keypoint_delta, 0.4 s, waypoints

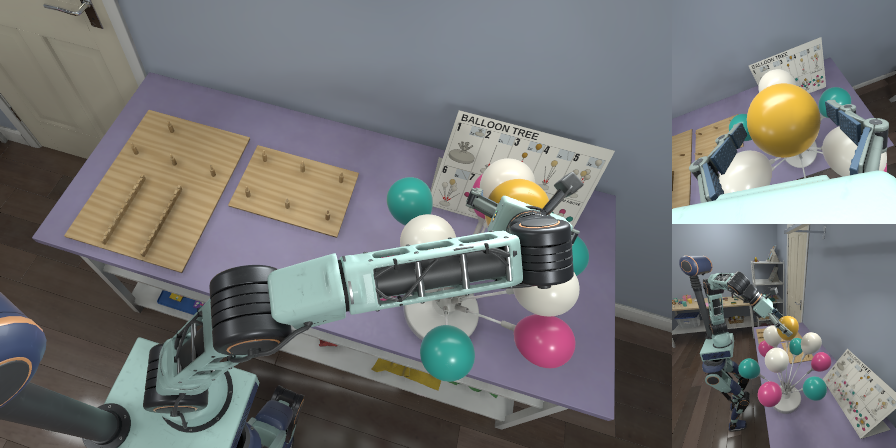R 347 690 423, 29 71 64, 91 -1 -41, 129. Base. Camera 1225, 4 87 49, 100 -5 0

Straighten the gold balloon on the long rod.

R497493494503500497495500501 B500500500
